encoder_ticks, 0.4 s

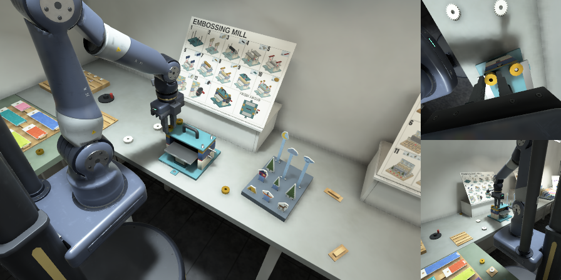R joints 11 8 117 1 54 -97, 338 -52 119, 1 1 -100, 100 -8 1, 27. Torso joints 454. Base. Camera -202 -535 702, 65 38 -66, 54 -84 5
2176,2145,3377,2058,2665,941,27,454,0,0,2048

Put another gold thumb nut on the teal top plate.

2181,2148,3376,2061,2664,1273,15,453,0,0,2048
